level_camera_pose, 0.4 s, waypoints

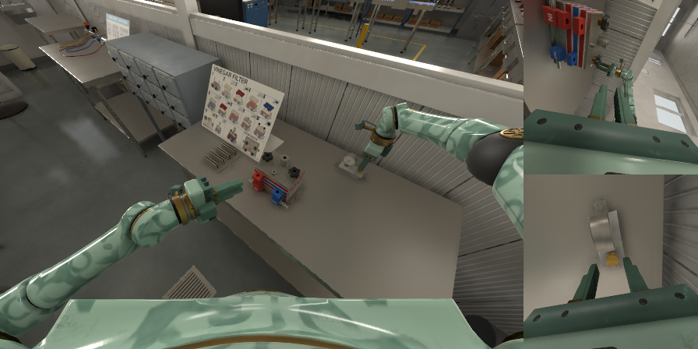R 406 522 460, 0 100 0, 64 1 77, 42. L -64 380 257, 81 18 56, 9 -98 18, 13. Base. Head 0 52. Camera 592, 0 79 61, 100 0 0
R601630365500600500564501577042 L484595314581518556509402518013 B500500500 E500500

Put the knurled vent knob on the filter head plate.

R602640365500600500564500577041
